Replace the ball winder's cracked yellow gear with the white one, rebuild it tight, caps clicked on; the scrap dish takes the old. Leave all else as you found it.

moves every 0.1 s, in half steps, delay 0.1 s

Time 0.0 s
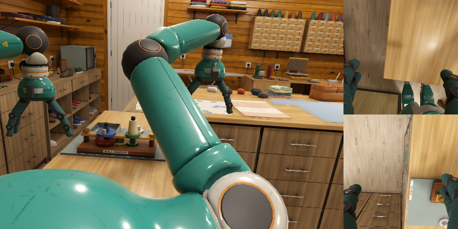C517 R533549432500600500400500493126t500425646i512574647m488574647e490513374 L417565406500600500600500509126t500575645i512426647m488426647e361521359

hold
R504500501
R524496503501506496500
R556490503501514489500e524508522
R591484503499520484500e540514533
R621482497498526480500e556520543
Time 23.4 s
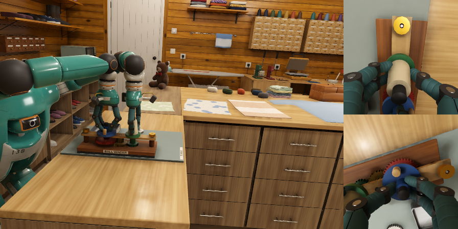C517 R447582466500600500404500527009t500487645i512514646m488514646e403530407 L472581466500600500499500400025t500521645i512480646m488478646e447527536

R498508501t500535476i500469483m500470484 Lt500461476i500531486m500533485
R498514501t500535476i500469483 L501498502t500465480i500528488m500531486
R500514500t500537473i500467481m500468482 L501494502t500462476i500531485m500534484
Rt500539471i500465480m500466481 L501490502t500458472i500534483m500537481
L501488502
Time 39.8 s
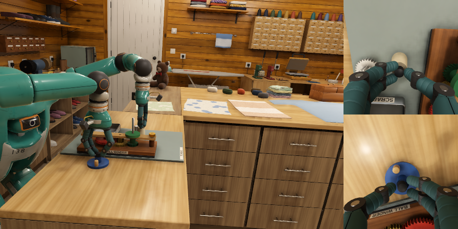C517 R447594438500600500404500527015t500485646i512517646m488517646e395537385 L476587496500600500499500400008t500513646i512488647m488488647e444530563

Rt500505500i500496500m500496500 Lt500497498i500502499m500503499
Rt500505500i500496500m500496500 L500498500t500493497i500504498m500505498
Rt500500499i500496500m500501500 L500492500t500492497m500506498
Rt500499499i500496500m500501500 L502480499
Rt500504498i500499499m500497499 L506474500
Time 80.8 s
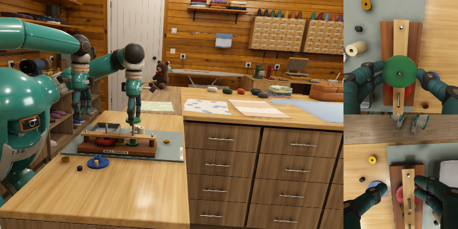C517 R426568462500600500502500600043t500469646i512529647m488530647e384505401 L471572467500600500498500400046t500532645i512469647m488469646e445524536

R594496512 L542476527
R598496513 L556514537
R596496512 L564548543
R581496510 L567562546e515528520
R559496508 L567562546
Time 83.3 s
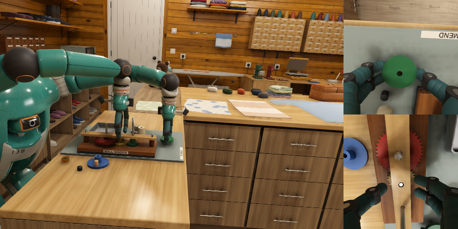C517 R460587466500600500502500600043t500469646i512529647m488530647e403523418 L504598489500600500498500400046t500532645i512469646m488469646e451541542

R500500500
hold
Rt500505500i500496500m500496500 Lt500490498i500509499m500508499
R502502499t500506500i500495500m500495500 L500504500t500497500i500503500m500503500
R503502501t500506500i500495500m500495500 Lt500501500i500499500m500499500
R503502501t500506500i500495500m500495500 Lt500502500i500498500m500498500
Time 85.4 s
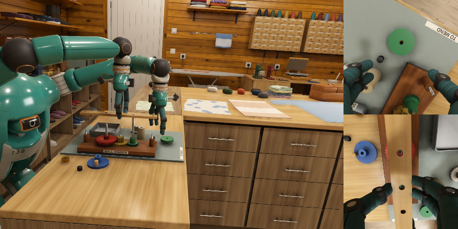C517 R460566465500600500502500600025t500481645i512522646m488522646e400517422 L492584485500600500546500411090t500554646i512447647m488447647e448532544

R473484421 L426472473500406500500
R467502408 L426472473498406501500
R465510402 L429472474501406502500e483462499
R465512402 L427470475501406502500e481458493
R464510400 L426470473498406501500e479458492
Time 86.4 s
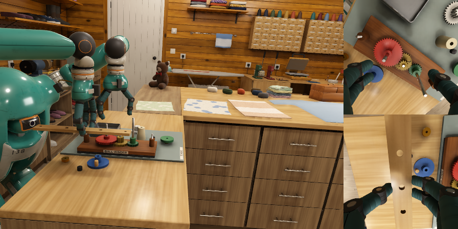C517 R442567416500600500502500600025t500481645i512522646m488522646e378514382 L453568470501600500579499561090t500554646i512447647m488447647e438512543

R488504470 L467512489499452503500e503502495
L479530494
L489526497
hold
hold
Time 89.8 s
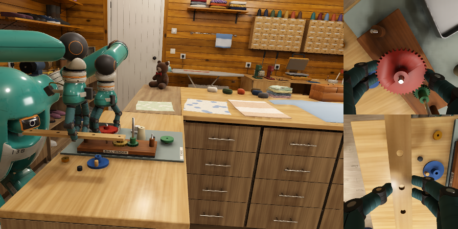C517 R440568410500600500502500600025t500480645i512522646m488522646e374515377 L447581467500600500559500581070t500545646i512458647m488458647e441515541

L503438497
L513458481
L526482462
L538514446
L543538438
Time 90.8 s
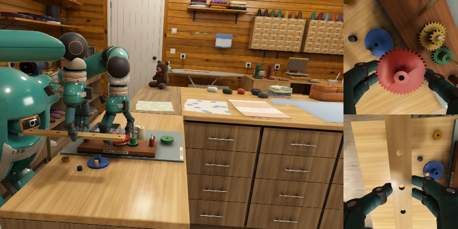C517 R440568410500600500502500600025t500480645i512522646m488522646e374515377 L462582446499600500559500581070t500546646i512458647m488458647e441521517

L527564460
L516560478
L505548494
L500536500
L500526500
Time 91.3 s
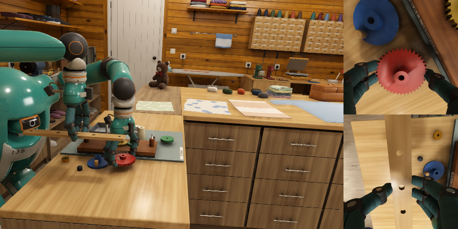C517 R440568410500600500502500600025t500480645i512522646m488522646e374515377 L468598437500600500559500581070t500546646i512458647m488458647e441532506

hold
hold
L498502501
hold
Lt500489499i500509499m500508499
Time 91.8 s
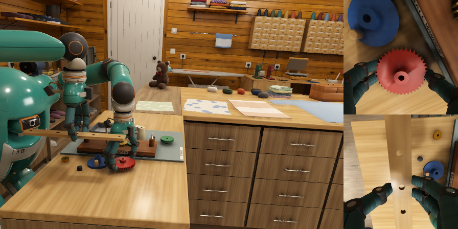C517 R440568410500600500502500600025t500480645i512522646m488522646e374515377 L468600437500600500559500581070t500545646i512458647m488458647e442534506

Lt500496500i500503500m500503500
Rt500541474i500462480m500462480 L500504500t500501500i500499500m500499500
Lt500502500i500498500m500498500
L501496502t500503500i500497500m500497500
L500468500t500504500i500496500m500496500
L500436500t500504500i500494500m500495500
L498414507t500502500
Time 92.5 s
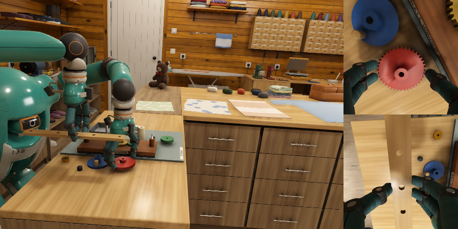C517 R440568410500600500502500600025t500480645i512522646m488522646e374515377 L468596437500600500559500581079t500550646i512454647m488454647e442533506

L497402518
L492402534
L488410550
L483420566
L480432578e494450580
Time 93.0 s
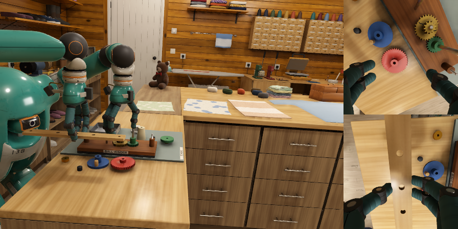C517 R440568410500600500502500600025t500480645i512522646m488522646e374515377 L466571446500600500559500581083t500551646i512451647m488451647e439520513

L477454587
L478482589
L482532569
L490572541
L497580518
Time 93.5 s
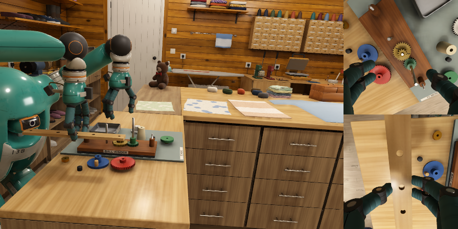C517 R440568410500600500502500600025t500480645i512522646m488522646e374515377 L460568466500600500559500581083t500551646i512451647m488451647e439513537

L499564504
L500536500
hold
hold
hold
L500526500t500490500i500508500m500508500
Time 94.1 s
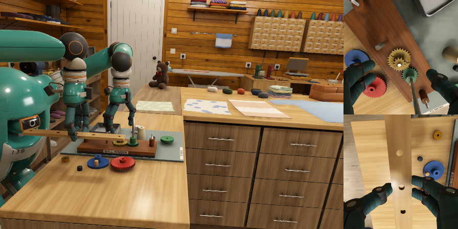C517 R440568410500600500502500600025t500480645i512522646m488522646e374515377 L460580468500600500559500581083t500551646i512451647m488451647e442517540

L500552500t500486500i500512500m500512500
L500556500m500512500
L500542500t500493500i500512500m500512500
L498522501t500490500i500512500m500512500
Lt500489500i500512500m500512500
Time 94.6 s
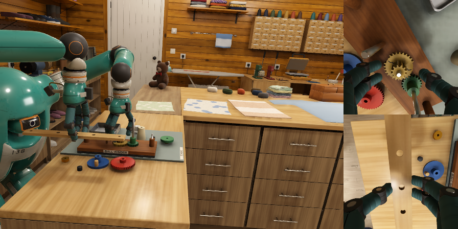C517 R440568410500600500502500600025t500480645i512522646m488522646e374515377 L460590468500600500559500581058t500538646i512462647m488463647e444521540

L500500500t500488500i500507500m500506500
Lt500496499i500504499m500504499
Lt500497500i500504500m500504500
Lt500497499i500503499
Lt500497500i500503500
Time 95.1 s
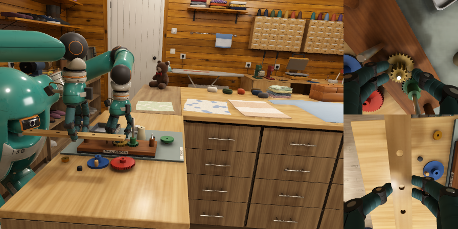C517 R440568410500600500502500600025t500480645i512522646m488522646e374515377 L460591468500600500559500581036t500527645i512474646m488474646e444522540

L500502500t500495500i500505500m500505500
Lm500505500
Lt500496500i500504500m500505500
Lt500496500i500505500m500505500
Lt500496500i500505500m500505500
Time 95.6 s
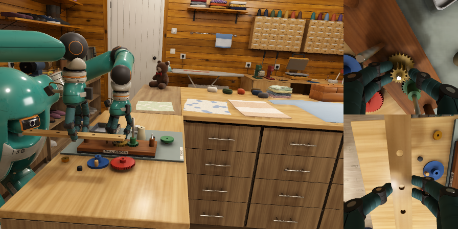C517 R440568410500600500502500600025t500480645i512522646m488522646e374515377 L460591468500600500559500581024t500521645i512479646m488480647e444522540

Lt500496500i500505500m500505500
Lt500496500i500505500m500505500
Lt500496500i500505500m500500499
Lt500501500i500505500m500500499
Lt500498499i500502499m500504499
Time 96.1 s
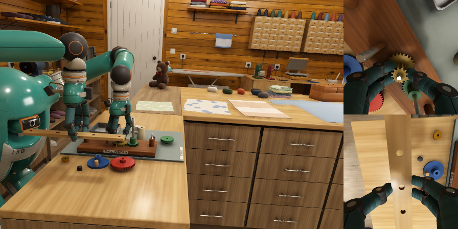C517 R440568410500600500502500600025t500480645i512522646m488522646e374515377 L460591468500600500559500581015t500517645i512485647m488484647e444522540

Lt500493497i500504498m500508498
L502500499t500492497
Lt500491497i500505498m500508498
Rt500540475 L500496500
L500490500i500506498
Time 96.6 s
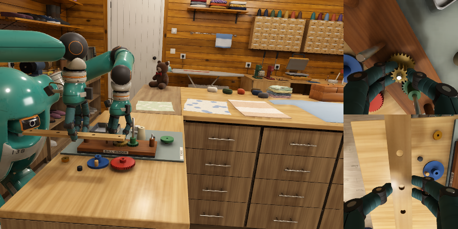C517 R440568410500600500502500600025t500480645i512522646m488522646e374515377 L460591468500600500559500581012t500515645i512487646m488485647e444522540

L500472500t500492497m500508497e492484501
L500454500e487476500
L501442502t500491497m500509497
L498440507
L485442526t500491496i500507497
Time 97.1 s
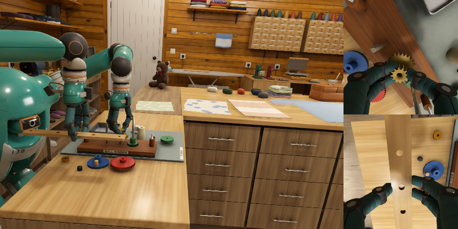C517 R440568410500600500502500600025t500480645i512522646m488522646e374515377 L460582468500600500559500581011t500515645i512487646m488486647e442518540

L470450550
L458482572
L451516583t500490496
L448534588i500507497m500509496
L448538588t500489495i500508497m500510496
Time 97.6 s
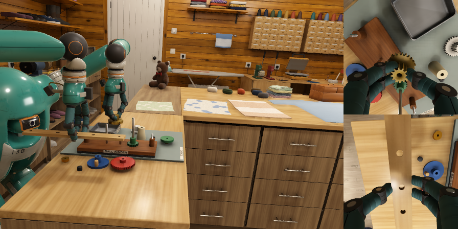C517 R440568410500600500502500600025t500480645i512522646m488522646e374515377 L451575482500600500559500581011t500515645i512487646m488486647e438514556

L449538585e473516586
L451536583
L459530570
L468522552e485530553
L484512528502500499500e496522527
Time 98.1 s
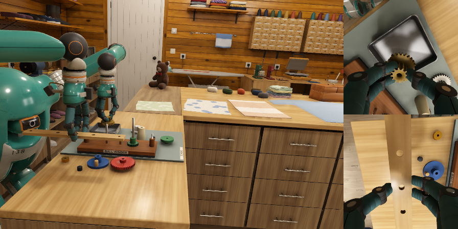C517 R440568410500600500502500600025t500480645i512522646m488522646e374515377 L438584504500600499559500581011t500514645i512487646m488486647e431520579

hold
hold
hold
L497520497
L496540495
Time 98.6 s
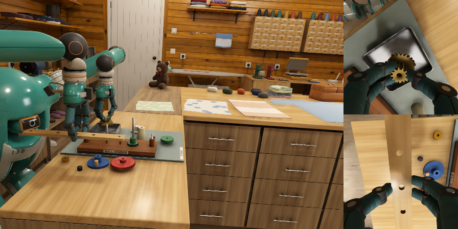C517 R440568410500600500502500600025t500480645i512522646m488522646e374515377 L436586508500600500559500581011t500514645i512487646m488486647e430523582

L499542496
L499534498
L498526501
L500518500
L500510500
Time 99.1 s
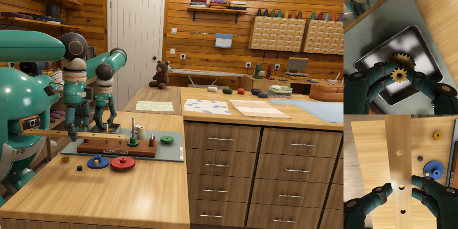C517 R440568410500600500502500600025t500480645i512522646m488522646e374515377 L435595507500600500559499581011t500514645i512487646m488486647e433525581

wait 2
L500502500t500494498i500504499m500505499
Lt500499500i500500501m500500501
L500500500t500501500i500498500m500498500
L500496500t500503500i500497500m500497500
L500472500t500504499i500496499m500496499
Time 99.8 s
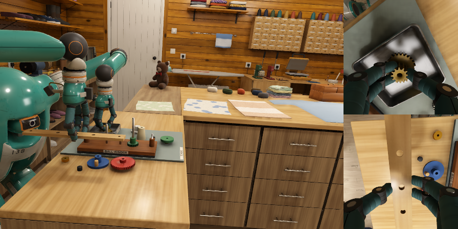C517 R440568410500600500502500600025t500480645i512522646m488522646e374515377 L435596507500600500559500581014t500516645i512486646m488485647e433526581

L507448502t500507500i500492500m500492500
L534452508t500506500i500492500
L564470516i500494501
Rt500540476i500462479m500462479 L584490522t500502501e497506509
L593504523e501508504
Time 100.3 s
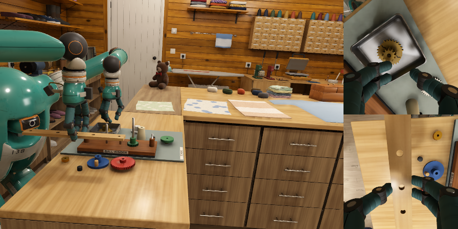C517 R440568410500600500502500600025t500480645i512522646m488522646e374515377 L444586510500600500559500581029t500524645i512478646m488477647e431525582

L593510523e506510500
L589510522
L575508518
L555508514
L528504508
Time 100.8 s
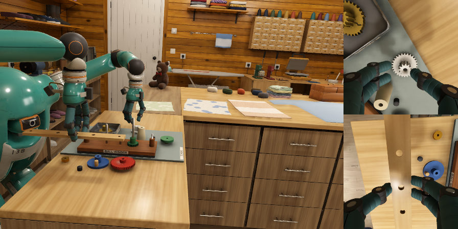C517 R440568410500600500502500600025t500480645i512521646m488521646e374515377 L467589516500600500559500581030t500524646i512477647m488477647e433528582

hold
L500500500
hold
L500502500
L498516501
L497530503
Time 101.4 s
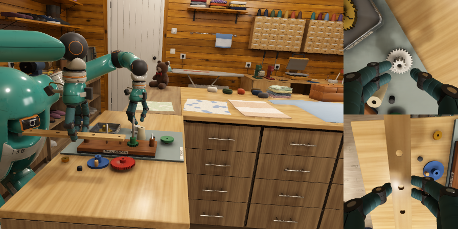C517 R440568410500600500502500600025t500480645i512521646m488521646e374515377 L469589516500600500559500581030t500524646i512477647m488477647e433528581

L499532503
L498526501
L500514500
L500504500
hold
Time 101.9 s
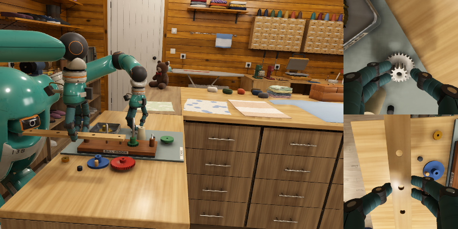C517 R440568410500600500502500600025t500480645i512521646m488521646e374515377 L469596517500600500559500581030t500524646i512477647m488477647e434530582

hold
L500502500t500495500i500505500m500505500
hold
L498502501t500494500i500505500m500505500
Lt500495500i500505500m500505500
L500500500t500495500i500505500m500505500
Lt500495500i500505500m500505500
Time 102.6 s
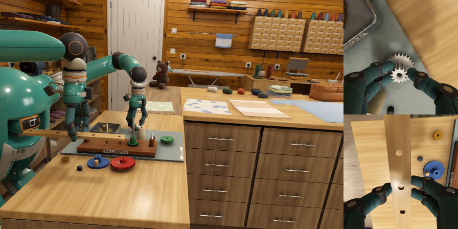C517 R440568410500600500502500600025t500480645i512521646m488521646e374515377 L469596517500600500559499581019t500518646i512482647m488482647e434530582

Lt500499500i500505500m500501500
Li500505500
Li500506499
Li500506499
L500498500i500506499
L500494500i500506499
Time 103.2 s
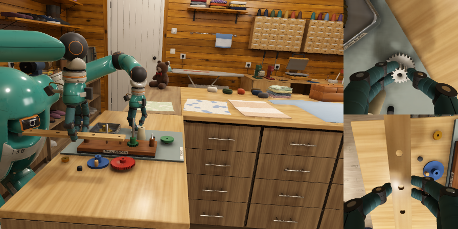C517 R440568410500600500502500600025t500480645i512521646m488521646e374515377 L469596517500600500559500581014t500517646i512489647m488484647e434530582

L500486500i500506499
L499478496t500494498i500501499m500505498
L496454480t500489496i500503498m500509497
L494434460t500485494i500506497m500513496e505470469
L487438433t500489495i500505498m500511496e515464447
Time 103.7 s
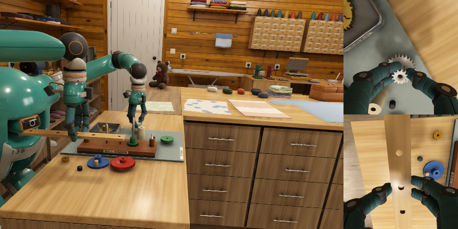C517 R440568410500600500502500600025t500480645i512521646m488521646e374515377 L469590515500600500559500581010t500515646i512493646m488484647e434529581

L482456411t500492497i500503499e522468430
L481466401i500501499
L481468399
L479466400i500501500
L479470400
